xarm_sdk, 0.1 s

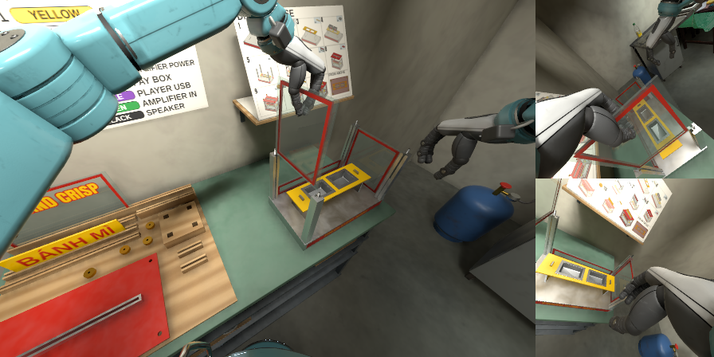R 439 -361 370, 0 0 -100, 100 0 0, 36, tips 15 21 124, 21 72 125, 4 72 126. L 531 -78 456, -5 -3 -100, -50 87 -1, 0, tips 15 -38 124, 20 -52 126, 4 -53 125. Base. Head 0 45. Camera 120 0 645, 71 0 -70, 0 -100 0
right.set_servo_cartesian([439.2, -360.7, 370.4, -180.0, -0.1, 90.1])
right.set_gripper_position(318)
right.move_thumb(14.8, 21.1, 124.4)
right.move_index(21.1, 71.9, 125.4)
right.move_middle(4.3, 72.2, 125.7)
left.set_servo_cartesian([530.8, -77.8, 455.6, -179.7, -3.2, -150.1])
left.set_gripper_position(0)
left.move_thumb(14.8, -38.5, 124.2)
left.move_index(20.3, -52.2, 125.7)
left.move_middle(3.7, -53.0, 125.2)
base.move(0.0, 0.0, 0.0)
head.move(0.1, 44.7)

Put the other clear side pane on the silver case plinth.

right.set_servo_cartesian([439.0, -360.5, 370.6, -180.0, -0.1, 90.1])
right.move_thumb(14.9, 20.9, 124.4)
right.move_index(21.1, 71.2, 125.5)
right.move_middle(4.3, 72.3, 125.6)
left.set_servo_cartesian([530.8, -77.8, 449.6, -179.7, -3.2, -150.1])
left.move_thumb(16.3, -53.2, 119.1)
left.move_index(19.8, -41.5, 121.5)
left.move_middle(4.1, -48.3, 122.9)
base.move(0.0, -0.1, 0.0)
head.move(0.2, 44.6)
